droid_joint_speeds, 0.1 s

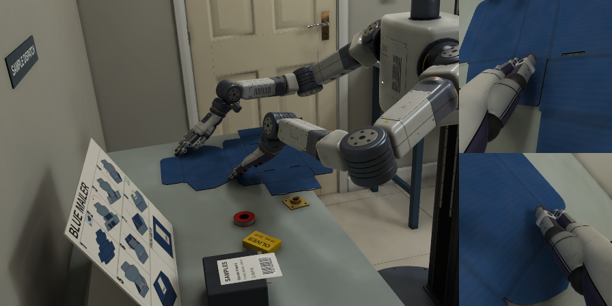R joints 44 45 -42 84 54 -60 7, 648 -301 789, 0 0 -100, 96 29 0, 30, tips 55 104 74, 26 143 96, 5 154 102, -18 145 97, -40 122 85. L joints 70 33 -86 105 59 -59 25, 509 24 800, -6 8 -99, -64 76 11, 30, tips 55 -104 75, 27 -144 97, 4 -154 102, -17 -145 97, -40 -123 86. Torso joints 628. Base. Camera 688 1268 1440, -7 -92 -39, -99 11 -9

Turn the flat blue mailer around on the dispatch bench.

[0.10, 0.21, 0.09, 0.25, 0.19, -0.33, 0.06, 0.69, 0.000, 0.000, 0.000, 0.000, 0.000, 0.000, 0.000, 0.000, 0.000, 0.000, 0.000, 0.000, 0.000, 0.000, 0.000, 0.12, 0.30, 0.13, 0.19, 0.22, -0.02, -0.18, 0.70, 0.000, 0.000, 0.000, 0.000, 0.000, 0.000, 0.000, 0.000, 0.000, 0.000, 0.000, 0.000, 0.000, 0.000, 0.000, -0.001, 0.000, 0.000, 0.00]
